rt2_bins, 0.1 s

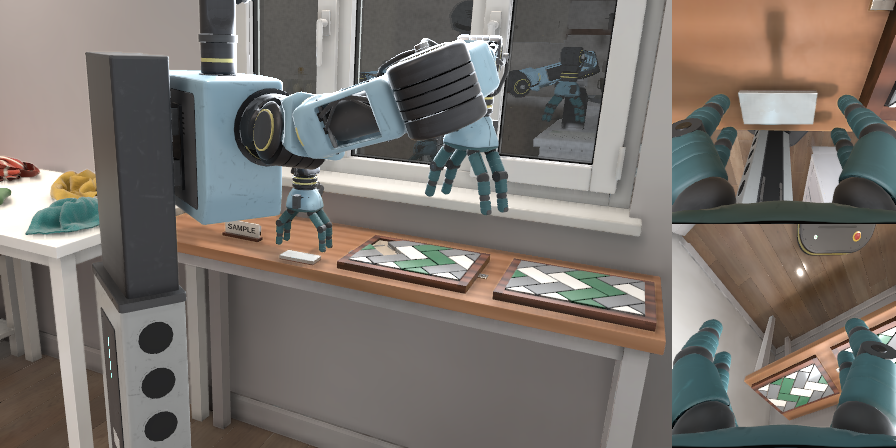R 352 -312 275, 0 0 -100, 0 100 0, 112, tips 19 -66 131, 19 66 131, -19 66 131, -19 -66 131. L 341 206 48, 0 -1 -100, 54 -84 1, 101, tips 19 58 131, 19 -59 131, -19 -59 131, -19 59 131. Base. Camera -346 -1018 506, 51 81 -28, 85 -53 3

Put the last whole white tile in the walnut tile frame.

0 128 128 128 128 128 128 0 128 128 128 128 128 128 128 128 128 128 128 128 128 128 128 128 128 128 24 128 128 128 128 128 128 128 128 128 128 128 128 128 128 128
